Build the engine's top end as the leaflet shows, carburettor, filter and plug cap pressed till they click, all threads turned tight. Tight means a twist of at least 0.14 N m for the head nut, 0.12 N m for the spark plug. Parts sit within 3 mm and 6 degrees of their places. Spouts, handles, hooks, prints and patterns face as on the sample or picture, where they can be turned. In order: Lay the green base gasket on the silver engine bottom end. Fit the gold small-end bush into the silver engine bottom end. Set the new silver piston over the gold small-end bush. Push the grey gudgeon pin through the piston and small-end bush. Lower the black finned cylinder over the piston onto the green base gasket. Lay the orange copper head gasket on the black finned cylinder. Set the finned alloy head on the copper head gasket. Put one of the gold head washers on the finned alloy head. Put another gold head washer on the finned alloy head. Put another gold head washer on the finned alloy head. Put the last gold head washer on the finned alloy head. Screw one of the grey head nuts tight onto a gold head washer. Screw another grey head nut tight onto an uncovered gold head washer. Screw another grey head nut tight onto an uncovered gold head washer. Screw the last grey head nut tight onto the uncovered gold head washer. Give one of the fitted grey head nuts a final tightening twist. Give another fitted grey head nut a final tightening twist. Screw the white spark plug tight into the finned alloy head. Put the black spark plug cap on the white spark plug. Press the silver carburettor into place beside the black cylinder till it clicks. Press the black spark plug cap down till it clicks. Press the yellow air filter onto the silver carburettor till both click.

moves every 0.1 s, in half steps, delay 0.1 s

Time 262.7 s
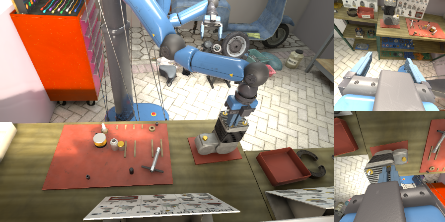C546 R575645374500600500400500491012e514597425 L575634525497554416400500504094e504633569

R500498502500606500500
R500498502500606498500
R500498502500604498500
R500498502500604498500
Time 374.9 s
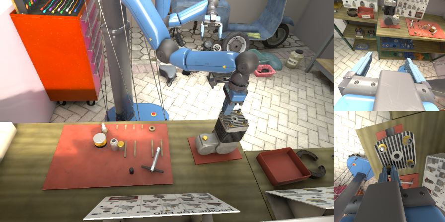C546 R572645389500600500497500400012e510607434 L575634525497554416400500504094e504633569

R500500500500608500500
R500500500500608500500
R500500500500608500500
R500500500500608500500
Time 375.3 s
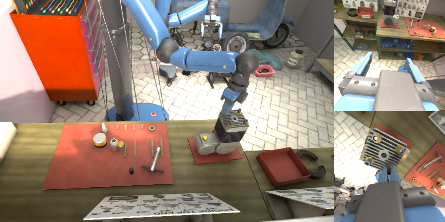C546 R572645389500600500424499435012e510607434 L575634525497554416400500504094e504633569

R500500500500608500500
R500498500500608500500
R500498500500608500500
R500498500500608500500
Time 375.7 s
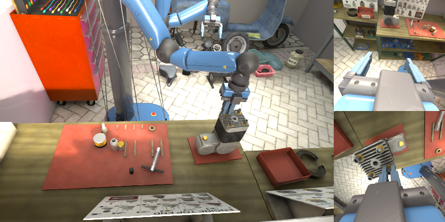C546 R572645389499600500401499512012e510606434 L575634525497554416400500504094e504633569

R500498500500608500500
R500498500500608500500
R500498500500608500500
R500498500500608500500
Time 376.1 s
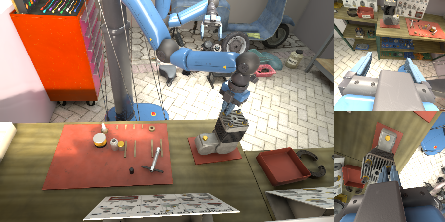C546 R572645389499600500442499582012e510606434 L575634525497554416400500504094e504633569

R500498500500608500500
R500498500500608500500
R500498500500600500510
R500498500500562500509
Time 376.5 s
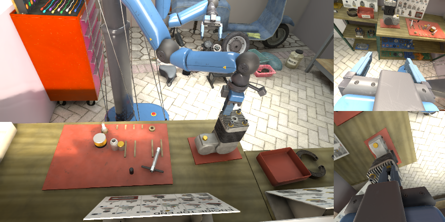C546 R573645389500600501521499598012e510606434 L575634525497554416400500504094e504633569

R500498500500522500500
hold
R498500502500492500500
R498500502500454500500
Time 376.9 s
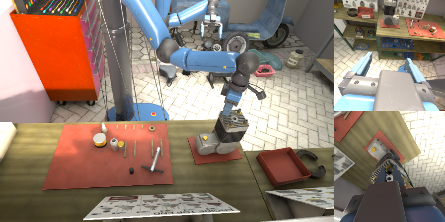C546 R573645389500600501538500593022e510606434 L575634525497554416400500504094e504633569

R500500500500414500500
R500500500500398500500
R500500500500396500500
R500500500500396500500
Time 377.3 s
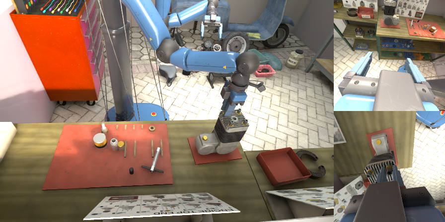C546 R572645389500600500475499597021e510606434 L575634525497554416400500504094e504633569

R500498500500396500500
R500498500500396500500
R500500500500396500500
R500500500500396500500
